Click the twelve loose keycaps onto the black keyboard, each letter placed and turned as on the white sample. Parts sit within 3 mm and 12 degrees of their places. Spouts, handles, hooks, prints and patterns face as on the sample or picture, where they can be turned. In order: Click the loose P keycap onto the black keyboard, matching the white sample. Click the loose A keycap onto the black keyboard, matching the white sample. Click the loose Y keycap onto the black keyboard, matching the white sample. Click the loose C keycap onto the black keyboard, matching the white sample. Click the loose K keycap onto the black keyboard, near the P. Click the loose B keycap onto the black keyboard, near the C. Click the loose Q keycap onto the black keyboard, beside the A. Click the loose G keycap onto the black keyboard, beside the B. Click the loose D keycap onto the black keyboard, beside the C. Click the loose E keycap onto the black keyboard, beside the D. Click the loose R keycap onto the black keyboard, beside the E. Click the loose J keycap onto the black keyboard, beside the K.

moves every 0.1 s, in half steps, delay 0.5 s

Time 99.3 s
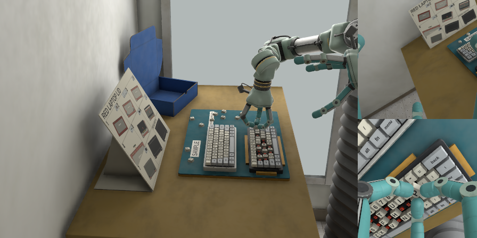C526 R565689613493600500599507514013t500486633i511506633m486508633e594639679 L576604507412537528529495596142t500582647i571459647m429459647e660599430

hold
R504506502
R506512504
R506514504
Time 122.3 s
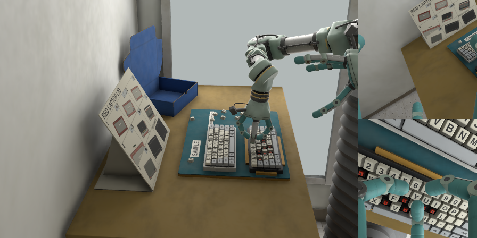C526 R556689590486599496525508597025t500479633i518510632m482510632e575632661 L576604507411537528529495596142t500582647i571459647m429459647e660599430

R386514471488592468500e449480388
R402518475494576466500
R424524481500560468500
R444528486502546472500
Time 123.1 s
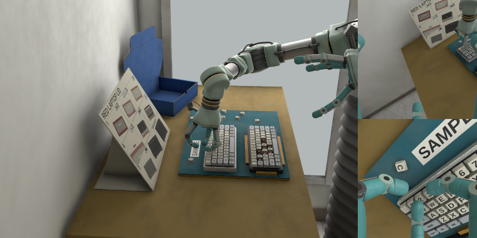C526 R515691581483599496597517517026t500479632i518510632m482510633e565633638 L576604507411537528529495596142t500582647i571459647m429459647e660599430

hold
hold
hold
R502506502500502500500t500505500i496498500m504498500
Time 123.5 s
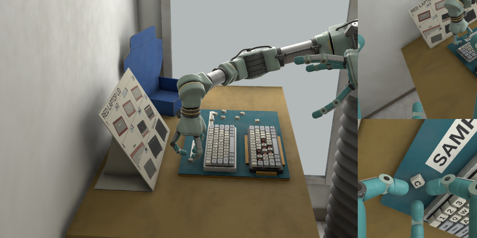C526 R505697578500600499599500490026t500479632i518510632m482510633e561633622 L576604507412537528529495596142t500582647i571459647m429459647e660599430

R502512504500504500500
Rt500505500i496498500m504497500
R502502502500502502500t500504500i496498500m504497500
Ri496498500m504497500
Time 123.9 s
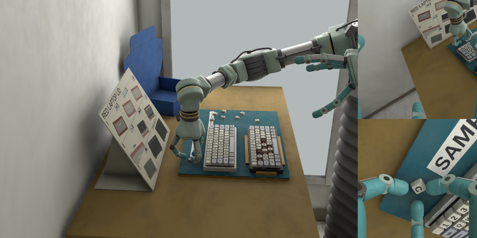C526 R505699578500600500599500489026t500479632i518510632m482510633e561634621 L576604507411537528529495596142t500582647i571459647m429459647e660599430

Rt500501500i496498500m505498500
Rt500500499i499499499m502499498
R504494502t500502498i496498497m505498496
R512478502498492506500t500504497i493496495m507496494
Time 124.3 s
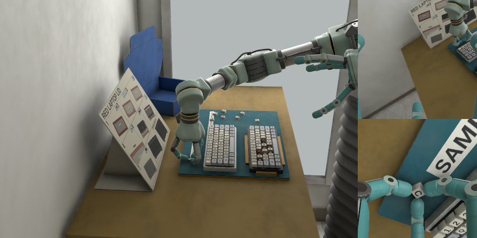C526 R505701579500600500599499488018t500483632i515509632m485508633e562635621 L576604507411537528529495596142t500582647i571459647m429459647e660599430

R524456502498482514500t500503498i495498496m505497496
R544444504496464524500
R562444506498450532500
R580454505500436536500t500504498i495497497m506497496
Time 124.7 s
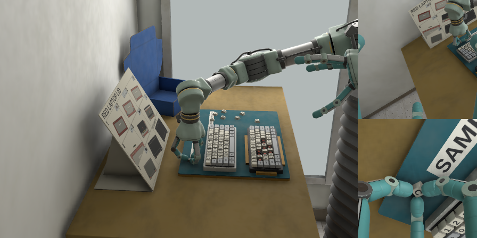C526 R505701579500600500599500487014t500484632i513507633m487507633e562635621 L576604507411537528529495596142t500582647i571459647m429459647e660599430

R596466505504422540500
R606476503510412540500
R614484503516408538500t500505497i494496496m507497495
R616490501522408530500m508496495
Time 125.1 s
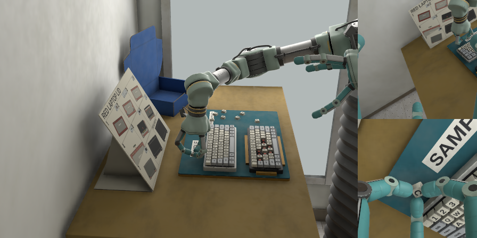C526 R508696579493600499600507497014t500484632i513507632m487507633e562634629 L576604507412537529529495596142t500582647i571459647m429459647e660599430

R614494503528406520500
R612496503532406510500m507496495
R610498503536406498500t500504498i495497497m506497496
R610500503536406488500t500503498i496497497m505497496
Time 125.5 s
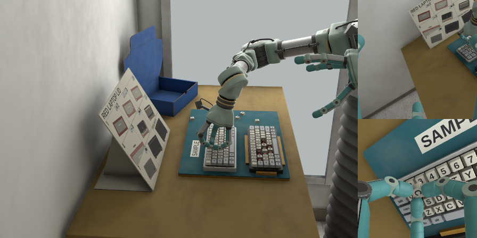C526 R524689579469595492584531545014t500485632i513507632m487507633e568632647 L576604507411537529529495596142t500582647i571459647m429459647e660599430

R608502501536406478500t500504498i495497497m506497496
R604506501534408470500t500504497i495496496
R594510501530414466500t500504498i495497497
R576514501524430466500t500504497i495496496
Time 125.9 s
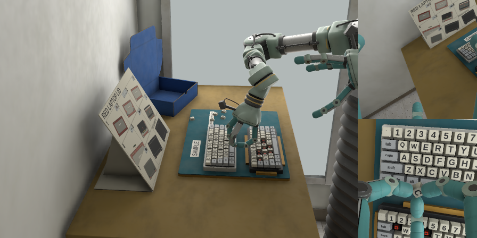C526 R543688580463592488541527587014t500485632i513507632m487507633e571629656 L576604507411537528529495596142t500582647i571459647m429459647e660599430

R554516500516450472500t500505497i494496496m507496495
R534516502510470480500t500504497
Rt500503498i496497497m505497496
R506502502502494496500
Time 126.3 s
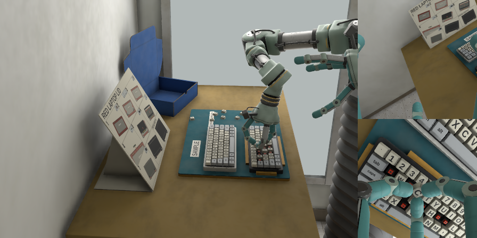C526 R562689580482598493490505599014t500485632i513507632m487507633e569625654 L576604507411537528529495596142t500582647i571459647m429459647e660599430

R502498500
hold
hold
R502502500
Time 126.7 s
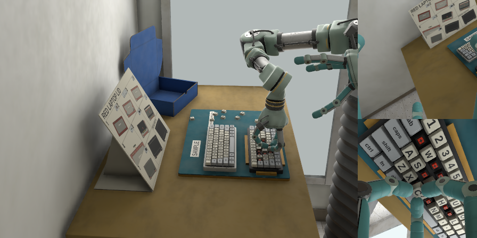C526 R571692580498600499463500593014t500485632i513507632m487507633e566624649 L576604507412537528529495596142t500582647i571459647m429459647e660599430

R502508502
R502510502
R502510502
hold
hold
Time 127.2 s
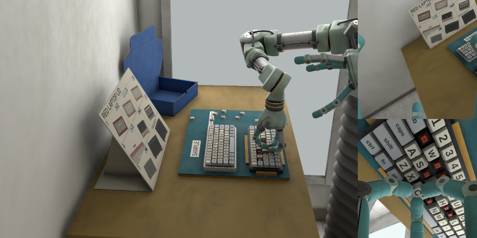C526 R572693580500600500460500592014t500484632i513507632m487507633e566624649 L576604507411537528529495596142t500582647i571459647m429459647e660599430

hold
hold
Rt500502499i498498499m503498499
Rt500501500i499500500m501500500
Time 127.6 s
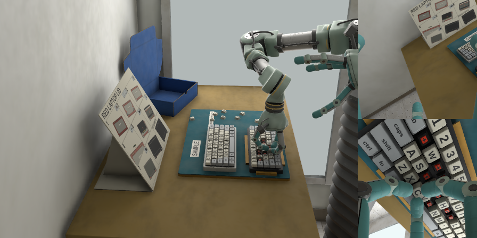C526 R572694580500600500460500592014t500484632i513507632m487507633e567625649 L576604507411537528529495596142t500582647i571459647m429459647e660599430

Rt500498500i501501500m499501500
Ri502501500m498501500
Ri502501500
Rm498501500
hold
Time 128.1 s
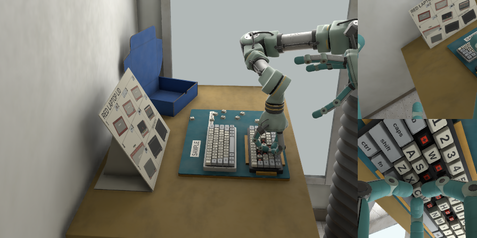C526 R572695580500600500461500592014t500484632i513507632m487507633e567625649 L576604507411537528529495596142t500582647i571459647m429459647e660599430

hold
hold
hold
hold
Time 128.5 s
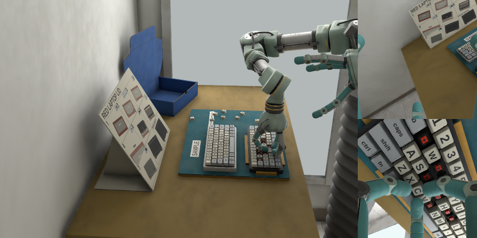C526 R572695580500600500461500592018t500483632i514508633m486508633e567625649 L576604507411537528529495596142t500582647i571459647m429459647e660599430

hold
hold
hold
R500494500500500498500t500505500i496498500m505498500
